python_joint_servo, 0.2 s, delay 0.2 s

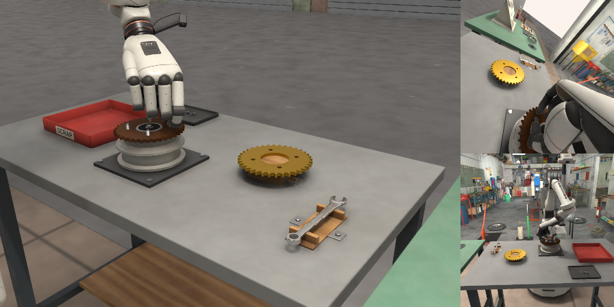R joints -12 25 91 -66 107 98, 592 -19 85, 1 -4 -100, -37 -93 3, 7, tips 24 46 155, 25 87 157, 9 62 106, -14 57 94, -30 56 85. Torso joints 409. Base. Camera 18 -751 409, 66 64 -39, 69 -73 -1
arm.servo_j([-0.213, 0.435, 1.582, -1.149, 1.864, 1.718])
arm.gripper.move(0.007)
arm.move_thumb(0.024, 0.046, 0.155)
arm.move_index(0.025, 0.087, 0.157)
arm.move_middle(0.009, 0.062, 0.106)
arm.move_ring(-0.014, 0.057, 0.094)
arm.move_little(-0.030, 0.056, 0.085)
torso.move(0.409)
base.move(0.000, 0.000, 0.000)

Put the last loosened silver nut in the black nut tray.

arm.servo_j([-0.076, 0.706, 1.166, -1.165, 2.513, 1.893])
arm.move_index(0.025, 0.088, 0.157)
arm.move_ring(-0.014, 0.057, 0.093)
